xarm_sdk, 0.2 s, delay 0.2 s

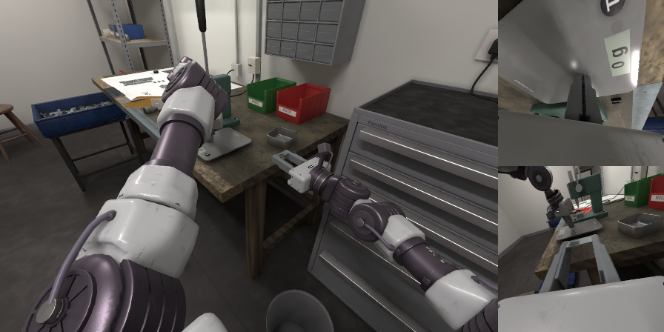R 535 417 92, 7 100 0, 100 -7 0, 36. L 493 733 18, 18 23 -96, -78 62 0, 2. Camera 113 70 439, 54 61 -58, 75 -66 0
right.set_servo_cartesian([535.0, 416.6, 91.7, -90.3, -89.8, -3.8])
right.set_gripper_position(290)
left.set_servo_cartesian([493.3, 732.7, 17.7, 179.9, 17.1, -128.5])
left.set_gripper_position(14)

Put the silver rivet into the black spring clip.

right.set_servo_cartesian([534.9, 416.6, 91.7, -37.4, -89.9, -56.7])
right.set_gripper_position(11)
left.set_servo_cartesian([494.0, 718.9, 38.8, 179.9, 17.0, -123.5])
left.set_gripper_position(2)
